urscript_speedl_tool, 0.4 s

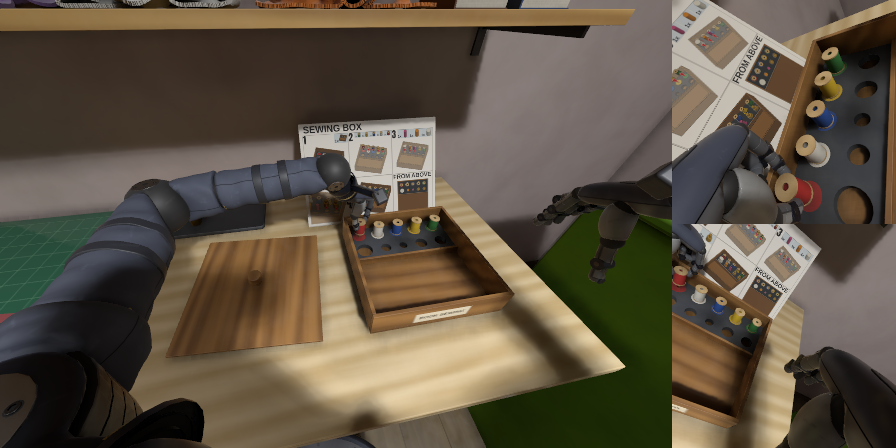R 363 272 257, 0 100 0, 0 0 100, 96, tips 15 -12 123, 21 106 124, 4 106 125, -13 107 122, -28 104 102. L 68 431 488, 0 100 0, -61 0 -79, 14, tips 15 -26 124, 16 -65 126, 7 -45 63, -11 -43 56, -22 -42 51. Base. Head 20 42. Camera 1309, 0 67 74, 100 0 0

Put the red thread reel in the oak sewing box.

speedl(in_tool([0.000, 0.000, 0.000, 0.00, 0.00, 0.00]), a=5) # right
rq_move(0) # right
set_thumb([0.000, 0.000, 0.000]) # right
set_index([0.000, 0.000, 0.000]) # right
set_middle([0.000, 0.000, 0.000]) # right
set_ring([0.000, 0.000, 0.000]) # right
set_little([0.000, 0.000, 0.000]) # right
speedl(in_tool([0.000, -0.001, 0.020, 0.00, 0.00, 0.00]), a=5) # left
rq_move(255) # left
set_thumb([0.000, 0.000, 0.000]) # left
set_index([0.000, 0.000, 0.000]) # left
set_middle([0.000, 0.000, 0.000]) # left
set_ring([0.000, 0.000, 0.000]) # left
set_little([0.000, 0.000, 0.000]) # left
set_base([0.000, 0.000, 0.000])
set_head([0.00, 0.00])
